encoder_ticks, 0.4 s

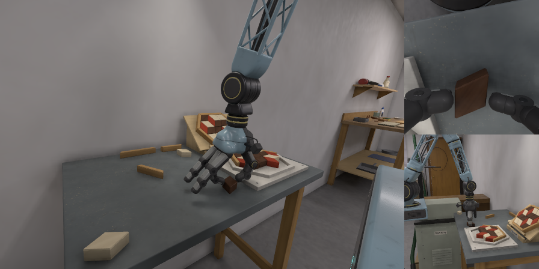R joints 22 24 11 138 -14 18 -68, 477 -92 23, 1 0 -100, 37 93 0, 40, tips 0 -33 158, 30 124 157, 0 30 160, -30 125 157. Torso joints 506. Base. Camera 183 343 295, 68 -69 -24, -70 -71 7
2299,2324,2168,3620,1890,2253,1277,40,0,-33,158,30,124,157,0,30,160,-30,125,157,506,0,0,2048

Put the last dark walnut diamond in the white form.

2299,2324,2168,3620,1890,2253,1277,21,0,-22,158,30,124,157,0,23,160,-30,125,156,506,0,0,2048
